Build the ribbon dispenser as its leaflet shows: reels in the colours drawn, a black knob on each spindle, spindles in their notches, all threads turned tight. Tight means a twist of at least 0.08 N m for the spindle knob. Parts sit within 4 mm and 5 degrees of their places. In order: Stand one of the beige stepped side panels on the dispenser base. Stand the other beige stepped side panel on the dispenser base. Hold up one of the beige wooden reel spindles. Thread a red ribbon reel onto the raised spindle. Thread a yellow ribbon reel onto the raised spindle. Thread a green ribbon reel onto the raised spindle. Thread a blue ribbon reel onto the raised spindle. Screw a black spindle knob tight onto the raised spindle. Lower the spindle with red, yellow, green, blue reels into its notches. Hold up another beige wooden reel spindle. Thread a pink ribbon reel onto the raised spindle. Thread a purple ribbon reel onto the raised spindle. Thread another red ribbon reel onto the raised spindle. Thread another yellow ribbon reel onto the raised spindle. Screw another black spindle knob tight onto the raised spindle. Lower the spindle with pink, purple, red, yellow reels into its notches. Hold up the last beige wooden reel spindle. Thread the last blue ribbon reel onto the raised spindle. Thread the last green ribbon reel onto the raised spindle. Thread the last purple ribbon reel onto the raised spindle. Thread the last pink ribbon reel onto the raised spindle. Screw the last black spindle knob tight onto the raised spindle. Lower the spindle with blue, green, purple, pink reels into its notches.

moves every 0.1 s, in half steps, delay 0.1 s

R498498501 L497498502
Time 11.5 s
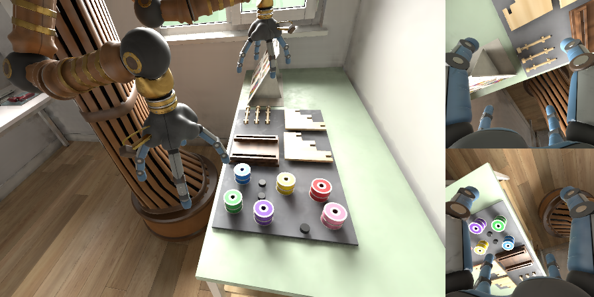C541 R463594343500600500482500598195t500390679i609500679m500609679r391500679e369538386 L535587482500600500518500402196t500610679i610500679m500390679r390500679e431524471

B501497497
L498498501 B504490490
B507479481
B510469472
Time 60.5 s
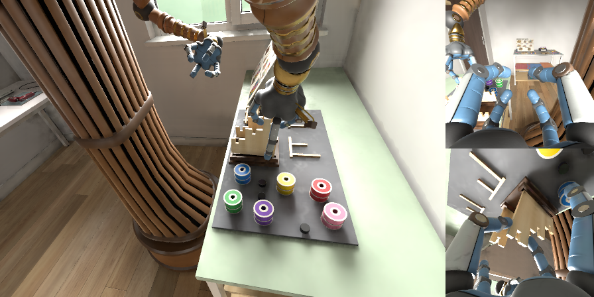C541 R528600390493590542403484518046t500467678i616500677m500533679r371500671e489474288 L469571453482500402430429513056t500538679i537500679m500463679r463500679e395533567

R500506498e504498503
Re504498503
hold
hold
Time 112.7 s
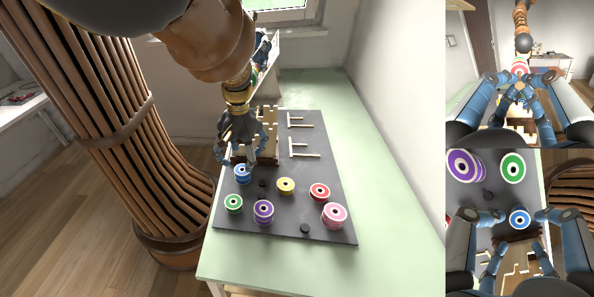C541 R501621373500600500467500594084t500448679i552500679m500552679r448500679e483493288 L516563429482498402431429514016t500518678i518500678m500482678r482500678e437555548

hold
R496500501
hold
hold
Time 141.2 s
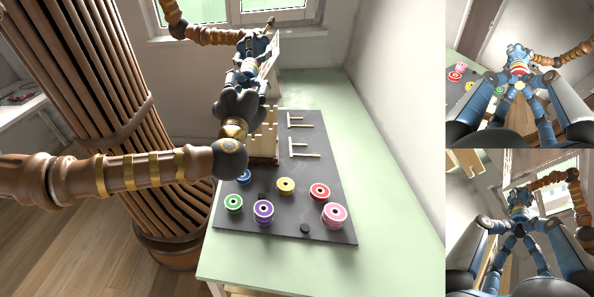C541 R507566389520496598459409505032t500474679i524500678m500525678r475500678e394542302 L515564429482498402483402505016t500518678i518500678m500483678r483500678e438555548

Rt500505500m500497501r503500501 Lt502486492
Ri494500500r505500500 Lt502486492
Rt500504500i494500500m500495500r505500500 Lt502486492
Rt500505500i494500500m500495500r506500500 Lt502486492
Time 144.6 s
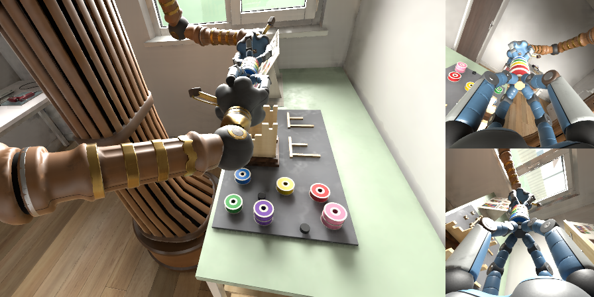C541 R508563389517503598593468484021t500480678i519499679m500521679r479500679e408521280 L515563428482497402484402506016t500518678i518500678m500482678r482500678e438555548

R498500502502502514500 Lt502487493
Lt502487493
Lt502487493
Lt502487492i475500484
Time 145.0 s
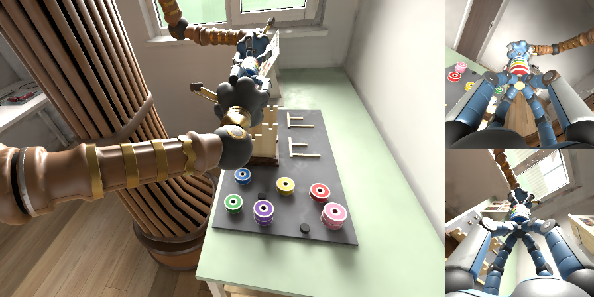C541 R508563389518503598595474483021t500480678i519499679m500521679r479500679e407521280 L515563428482497402484402506016t500518678i518500678m500482678r482500678e438555548

L498498502500500498500t502487492
R498496502501500510500i490501495m499492496 L498498502494500471500t502487493i476500485
R500496502505500526500e502502502 L498498500487498431500t502487493e486518470
R500498500506500533500e501506504 L498500500482498408500t502487493
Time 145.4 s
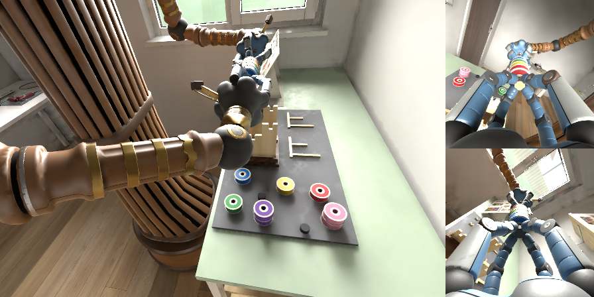C541 R508563389518503598597483483021t500480678i519499679m500521679r479500679e408521280 L516563429482497402459409510016t500518678i518500678m500482678r482500678e436557545

R498498500507500535500 L496498501481498404500t502487493
R498498502507502535500e502500500 L498498500483498403500t502487492i475500484e487518463
R498498502507502535500e496504502 L498498502483498403500t502487492
R498498502507500535500 L496498502481498404500t502487493
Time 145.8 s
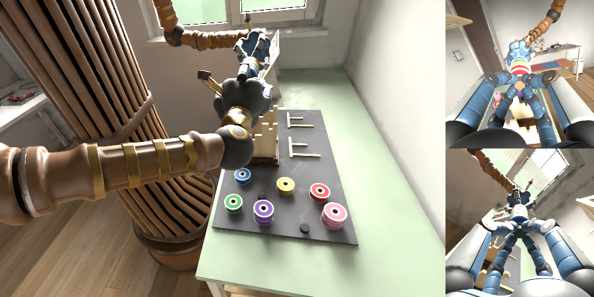C541 R508562389518502598598511482021t500480678i519499679m500521679r479500679e408521280 L515563428482497402409463518016t500518678i518500678m500482678r482500678e432561537

R498498502504500534500e502500502 L498500502484498405500t502487493e492512469
R498500502504502534500 L500500502484498407500t502487493
R496500502506502533500e495508505 L498498502484498407500t502487493e497510474
R496498503506500533500e493512507 L498498500484498407500t502487493r521498488
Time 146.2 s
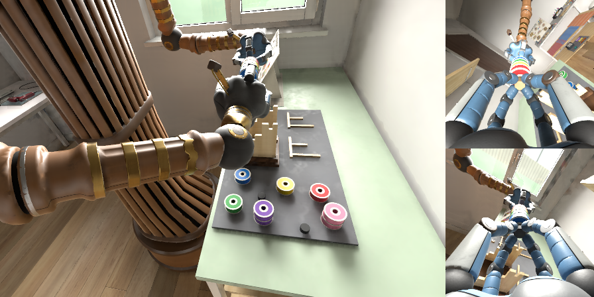C541 R508563389518503598591537483021t500480678i519499679m500521679r479500679e408521280 L516563428482497402408535516016t500518678i518500678m500482678r482500678e429563531

R498498502506502533500 L496498501484498407500t502487492
R498498502506502533500e504496497 L496498503482498408500t502487493e497506476
R498498502506500533500e500502502 L498498502482498408500t502487492
R498500502506500533500 L498498502484498407500t502487493
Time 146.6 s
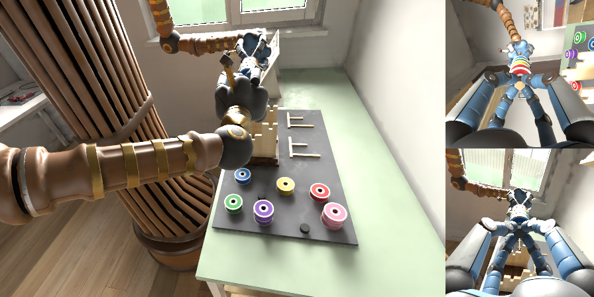C541 R508562389518502598578561485021t500480678i519500679m500521679r479500679e407522280 L515563428482497402453588506016t500518678i518500678m500482678r482500678e428565526

R498500502506502533500e504498497 L498498502484498407500t502487493e500506482
R498498502506502533500e498504502 L498498502484498407500t502487493r521497487
R496498502506500533500 L498500502484498407500t502487493
R496498503506500533500e504496497 L498498502482498408500t502487492
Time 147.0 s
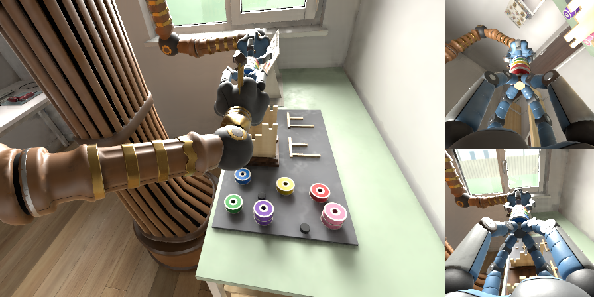C541 R508562389518502598559580488021t500480678i519500679m500521679r479500679e408521280 L516563428482498402522597494016t500518678i518500678m500482678r482500678e427566523

R498498502504500534500e497504504 L498498502482498408500t502487492
R498498502504502534500 L496500502486498421500t502487493i476501485
R498498502507502535500e504498497 L498500502493498459500t502487493
R498498502507500537500e502504502 L498498502t502487493
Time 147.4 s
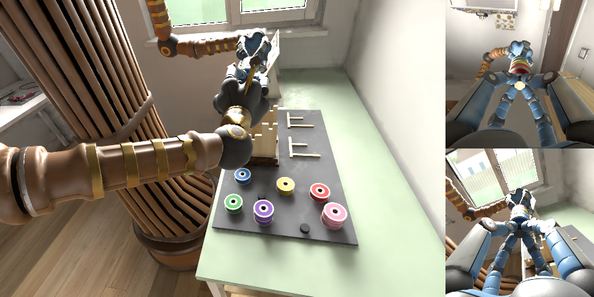C541 R508562389518502598535593491021t500480678i519500679m500521679r479500679e408521280 L516563428482498402569571486016t500518678i518500678m500482678r482500678e426567520

R498498502507500539500e499508504 Lt502487493
R498500502506502533500e495510507 L498498502500500500500t502487493
Lt502487493
R498498502501500504500 Lt502487492m502522486
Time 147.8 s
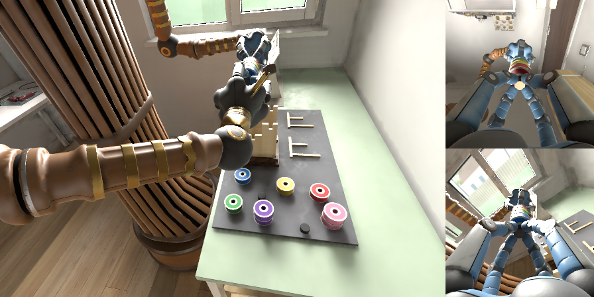C541 R508563389519502598514599495021t500480678i519500679m500521679r479500679e407523281 L516563428482498402569571486016t500518678i518500678m500482678r482500678e426567520

Lt502487492
Lt502487493
Lt502487493
Lt502487493
L497498504t502487493i476500485
Lt502487493
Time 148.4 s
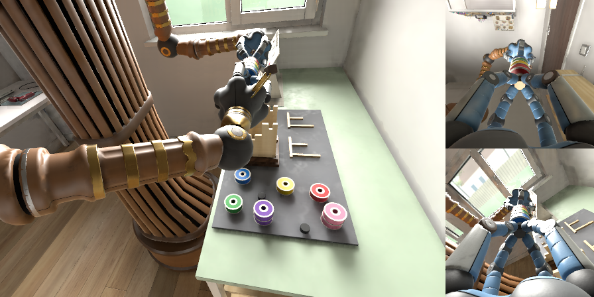C541 R508562389518502598513599495021t500480678i519500679m500521679r479500679e407522280 L516563428482498402569571486016t500518678i518500678m500482678r482500678e426567520

L499498504t502487493
Lt502487493
Lt502487493
Lt502487493
R496498501503500522500 Lt502487493
R496498503508502549500e507492495 Lt502487493
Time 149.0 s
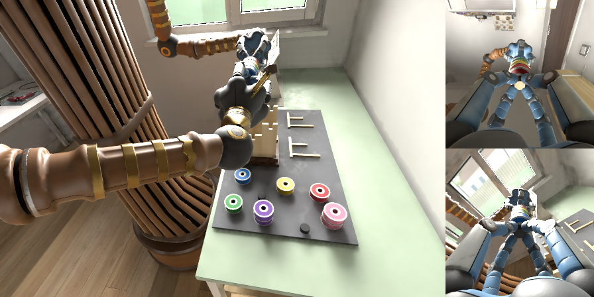C541 R508562389518502598511599496021t500480678i519500679m500521679r479500679e408521280 L516563429482498402569571486016t500518678i518500678m500482678r482500678e426567520

R498498502512502559500e500502502 Lt502487493
R498498500511502557500e499506504 Lt502487493
R498498500509500551500e497506504 Lt502487492
R498498502508500545500e500502502 Lt502487492i475501484
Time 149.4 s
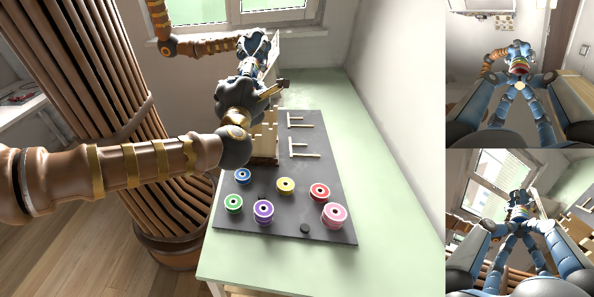C541 R508562389518502598469595504021t500480678i519498679m501521679r479501679e407522280 L516563429482498402569571486016t500518678i518500678m500482678r482500678e426567520

R498498502507502541500i491504495m497491495r510498495 Lt502487492
R498500500507502535500e507492493 Lt502487493
R498498500506500528500e500502500 Lt501487493
R498498500503500520500i491506496r510496496e497506504 Lt501487493m503522486
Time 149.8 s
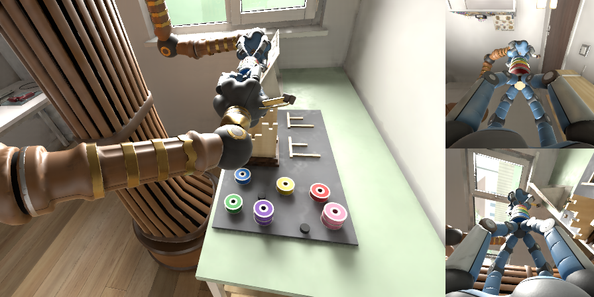C541 R508563389519502598442581509021t500481678i519497679m502521678r479502679e408521280 L516563428482498402569571486016t500518678i517499678m499482678r482501678e426567520

R496498503501500510500 Lt501487493m504522487
Ri491507496m496491496r511495495 Lt501487493r521496487
Lt501487493i475502484
Lt501487493
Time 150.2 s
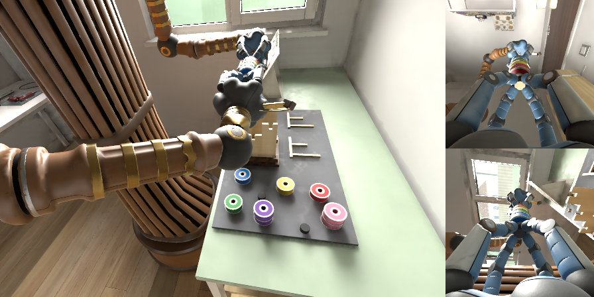C541 R508562390518502598437577510021t500481678i519500679m501521678r479502679e407522280 L515563429482498402569571486016t500518678i517499678m499482678r482501678e426567520

R498498500500500502500 Lt501487493r522495487
R498498500502500512500 Lt501487493
R498498502503502526500i491503496m496491496r511494495e505494495
R498498502506502529500e498504502
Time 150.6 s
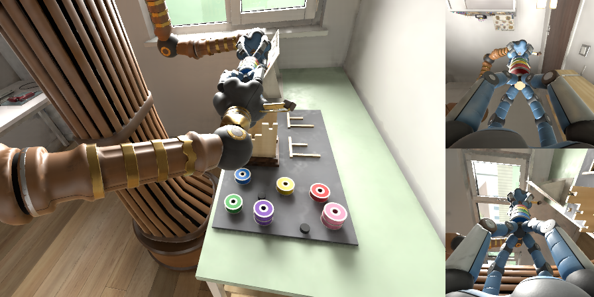C541 R508562389518502598432573511021t500481678i519500679m501521679r479502679e408521279 L516563429482498402569571486016t500518678i517499678m499482678r482501678e426567520

R498498502505500526500
R498498502503500522500e502500502
R498500502502500516500 Lt501487493i476503484m505522486
R498498502501500508500
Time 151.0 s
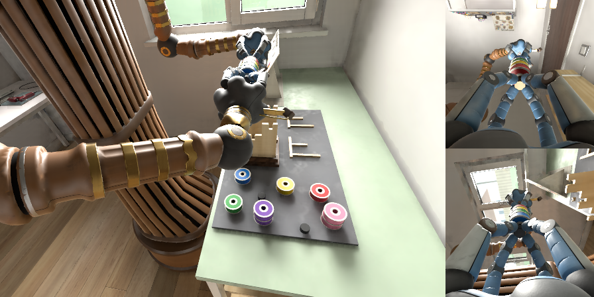C541 R508562389519503598420559514021t500480678i520500680m501521679r480501679e408521280 L516563429482498402569571486016t500518678i517499678m499482678r482501678e426566520

hold
R498498500i490504495m495492496r510495495
hold
Rt500504498i491503495m496493496r508496495 Lt501487493i476504485r522494487
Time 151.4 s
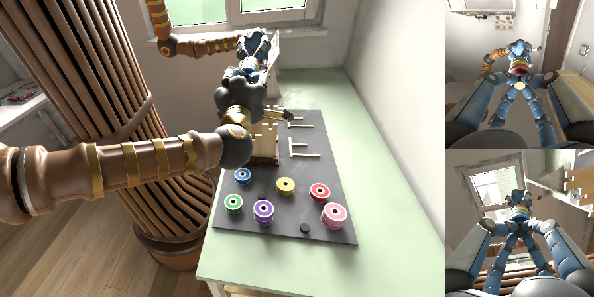C541 R508562389518503598419557514021t500480678i520500680m501521679r480500679e408521280 L516563429482498402569571486016t500518678i517499678m499482678r482501678e426566520

Rt500502499i496501498m499497498r503498498
R498500502t500499500i501500500m501500500r499500500
Rt500499500m500501500
Rt500498500i502501500m500502500r499500500
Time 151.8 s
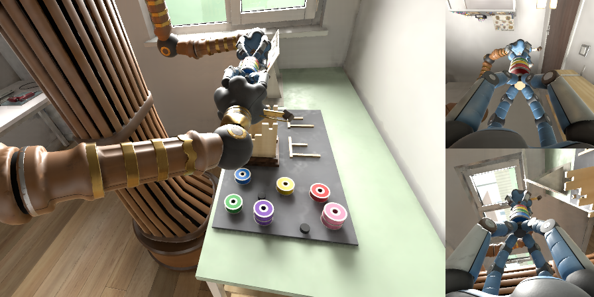C541 R508563389518503598419557514023t500479678i521499680m502522679r478501679e408521280 L516563429482498402569571486016t500518678i517500678m500482678r482500678e426566520

Rt500498500i502501500m499502500r498500500
Rt500495500i505501500m499504500r495499500
Rt500490500i511500499m499511499r490499499 Lt501487492i476500485m502522487r521498487
Rt500485500i515500499m499514499r486499499 Lt501487492m501522487r520500487
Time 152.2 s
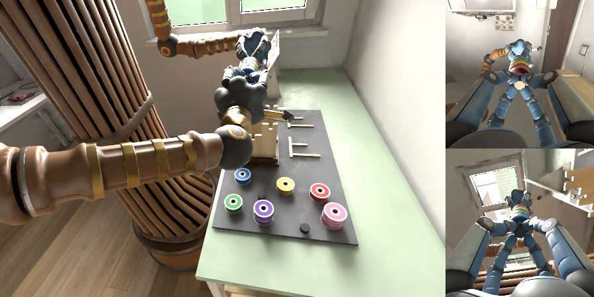C541 R508563389518503598419557514030t500475678i524500680m501525679r475501679e408521280 L516563429482498402569571486016t500518678i518503678m503483678r483495678e426566520

Rt500487500i514500499m499513500r486500500 Lt501486492i476496485m499521487r520504488
Lt501487492m498521487r520506488
Lt502487492i476495485
R496500503r499500500 Lt502487492i476494485m498521487r520507488
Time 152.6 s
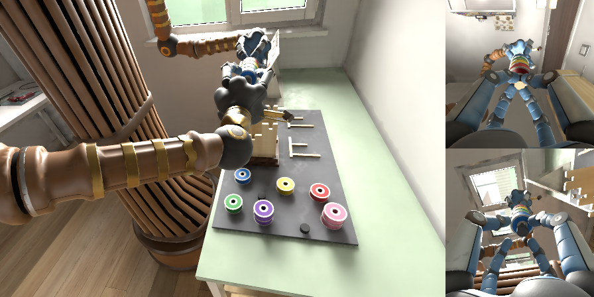C541 R508563389518503598419557514058t500461678i539500679m500539678r461500679e408521280 L516563429482498402569571486016t500518678i518504678m504483678r484495678e426566520

R496502503 Lt502486493r520507488
R498504502 Lt502486492i476493485m497521487r520508487
R498504502 Lt502486492
Lt502486492r521508487
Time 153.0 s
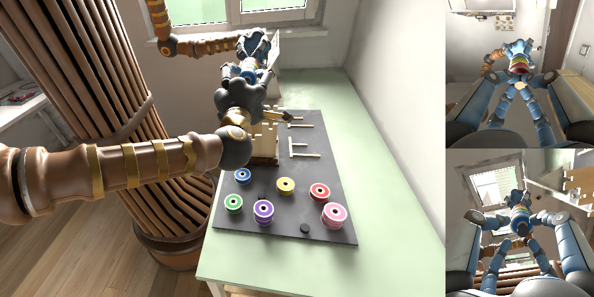C541 R508563389518503598419557514059t500461678i540500679m500540679r460500679e408521280 L516563429482498402569571486016t500518678i517502678m501483678r482496678e426566520

Lt502486492i477494486
Lt502486492r523507486
Lt502486492
Rt500493503i511500504m500507503r489500503 Lt502486492i479495487
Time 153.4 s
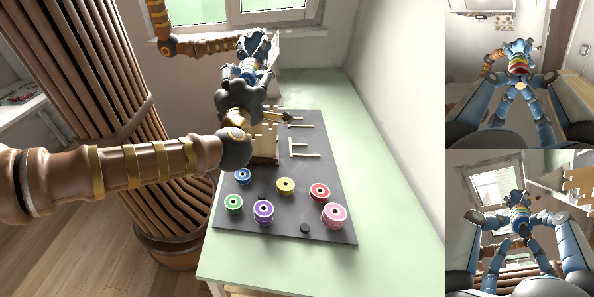C541 R508564389518503598419557514059t500461678i540500679m500540679r460500679e408521280 L516563429482498402569571486016t500518678i516501677m500483678r481498679e426566520

Rt500476506i534500507m500528506r466500507 Lt502486492r524507485
Rt500453505i579500495m500551504r421500495 Lt502486492
Rt500444499i587500480m500559498r412500480 Lt502486492
Rt500457495i568500474m500545494r432500474 Lt502486492i479494487r524508485
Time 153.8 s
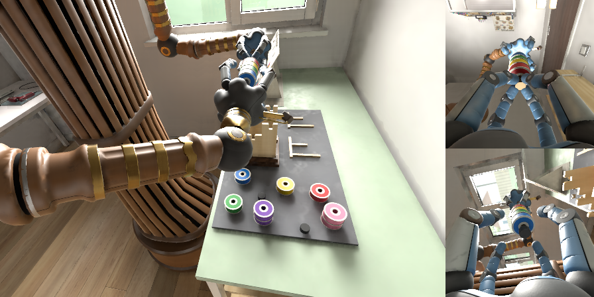C541 R508564389518503598419557514130t500426685i593500684m500576685r407500684e408521280 L516563429482498402569571486016t500518678i516501677m499483678r481498679e426566520

Rt500476495 Lt501486492
Rt500489497i516500488r486500489 Lt501486492
Rt500494498r493500494 Lt501486492i480495488m502521487
Rr496500497 Lt501486492
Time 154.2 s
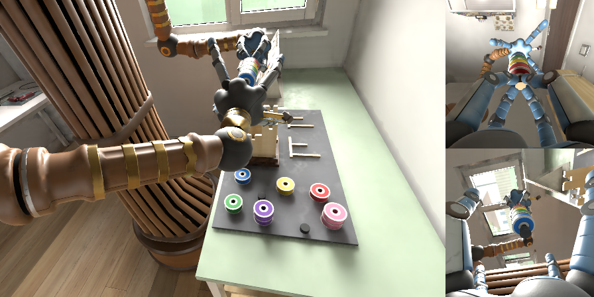C541 R508564389518503598419557514195t500391679i644500659m500609679r357500660e408521280 L516563429482498402569571486016t500518678i516499677m498483678r481500679e426566520

Rt500500499i501500499
R498498502498500484500t500510500m500496500 Lt501486492i480497488r525505484
R498498502490498441500t500514501m500490500
R498498502482498406500t500512500m500488500
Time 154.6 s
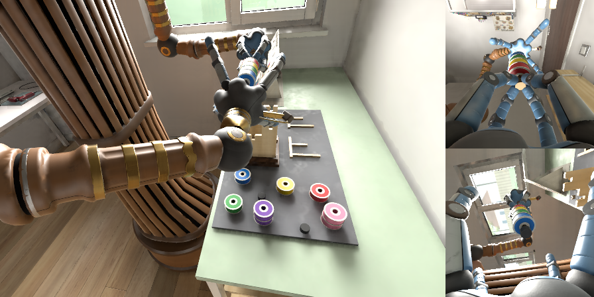C541 R508564389518502598426566512192t500395679i646500658m500607679r354500657e405525283 L516563429482498402569571486016t500518678i516499677m498483678r481501679e426566520

R497500504480498392500t500508500m500489500 Lt501486492i480498488m504521487r525504484
R499498504480496392500t500505500m500489500
R499500504480496394500t500504500m500489500
R500500502480498396500t500505500m500489500 Lt501486492i481499489m505521487r525503484
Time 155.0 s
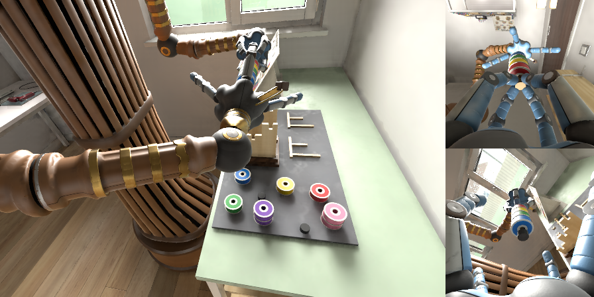C541 R508563389518502598499600498166t500407679i646500657m500592679r354500657e396539297 L515563429482498402569571486016t500518678i516499677m498483678r481501679e426566520

R498498502481498404500t500507500m500489500e489534540
R498498502483496414500t500508500m500489500e505508507
R501496506483486446500t500508500m500489500e538478465
R502492512479476481500t500507500m500489500e574452430
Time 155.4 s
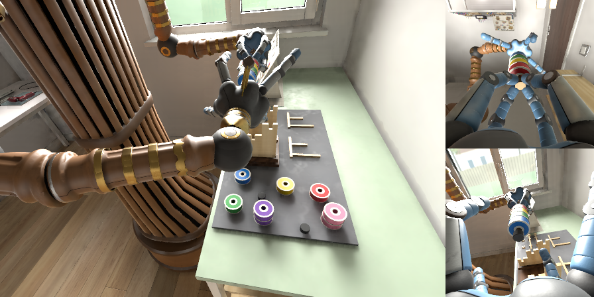C541 R508564390517503598563576487144t500415679i646500657m500579679r354500657e397541299 L515563429482498402569571486016t500518678i516499677m498483678r481501679e426567520

R504490518473470497500t500507500m500488500e601442424
R507488521470466500500t500508500m500488500e615442435 Li481500489r526503483
R505486524469464498500t500508500m500488500e619450454
R503486524469462498500t500508500m500489500e617456471
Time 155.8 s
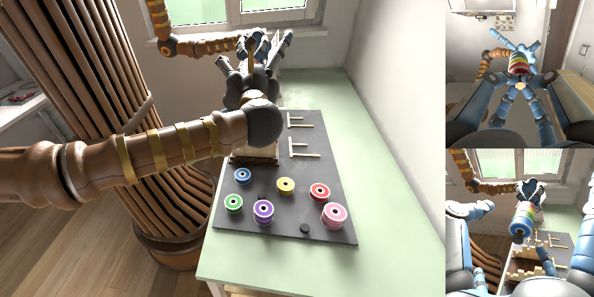C541 R509562393493523597570571488121t500424679i646500657m500565679r354500658e421529285 L516563428482498402569571486016t500518678i516499677m499483678r481501679e426567520

R503486524467464498500t500510500m500495500
R503486526467466496500t500512500m500496500
R503486526465470492500t500512500
R502488528462474489500t500501500m500495499
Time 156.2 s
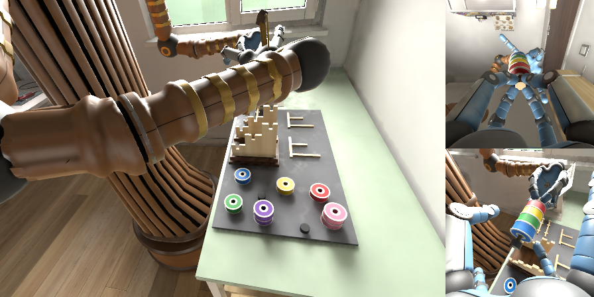C541 R509561397469546583574566491100t500437679i646500657m500557679r354500658e448516281 L516563429482498402569571486016t500518678i516499677m499483678r481501678e426567521

R502488528459480483500t500503499i495500504m500491498r503500503
R500488528459486479500t500501500i500501500m500499500r501500500
R498490529458492475500t500506499i499500501m500497499r501500501 Li482501490m505521487r526502484
R497494527460494473500t500503500i502500498m500505501r498500498e586412513
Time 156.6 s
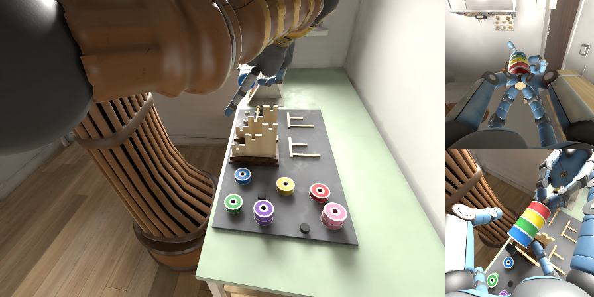C541 R510560402467573560584552483091t500441679i644500659m500552678r356500659e469498281 L516563429482498402569571486016t500518678i516499677m499483678r481501678e426567521

R497496525462494473500t500502500i501500499e586416523
R497502525462494471500e586430537
R497508523462494469500r498500498e585440547
R497512521464494468500e584450560
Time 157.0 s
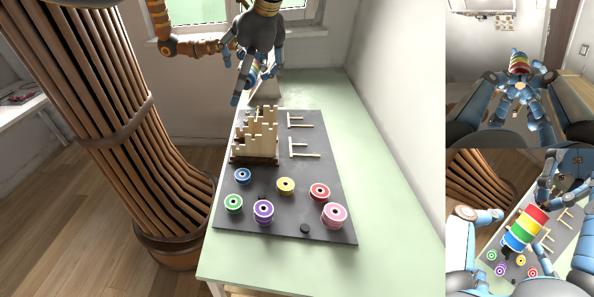C541 R511561407483593533593526475092t500444679i645500658m500556679r357500660e488481288 L516563429482498402569571486016t500518678i517500678m500483678r482500678e426567521

R496514517468494472500r496500496e577458563
R496514515475494475500e562476560
R497506508484496484500e537488538
Rr496500496e514496514
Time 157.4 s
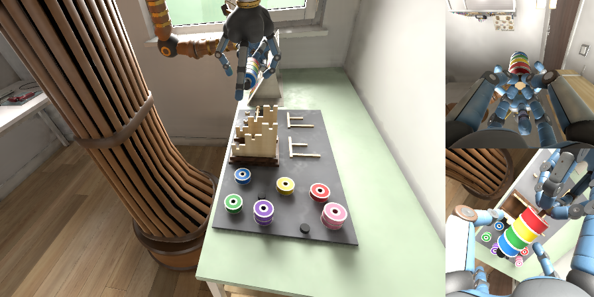C541 R511564410501599512597502476092t500444679i646500658m500556679r357500660e501475300 L516563429482498402569571486016t500518678i517500678m500483678r482500678e426566521

Lm502521487r526503483
hold
hold
hold
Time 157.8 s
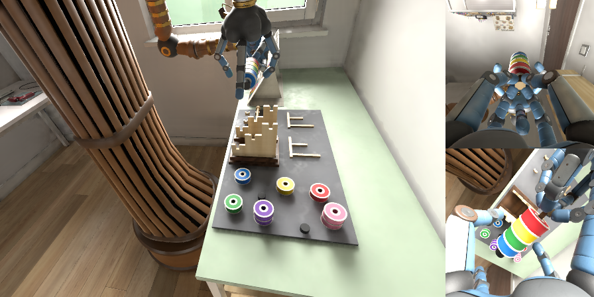C541 R511564409502599510597501476092t500444679i646500658m500556679r357500660e501475300 L516563429482498402569571486016t500518678i517500678m500483678r482500678e426567521

R500498502500498500500
R504496501498496500500
hold
hold
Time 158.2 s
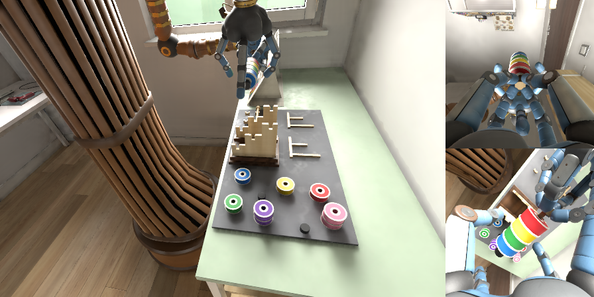C541 R512563409501600509598501478092t500444679i646500658m500556679r357500660e502474301 L516563429482498402569571486016t500518678i517500678m500483678r482500678e426567521

hold
hold
hold
R498500498
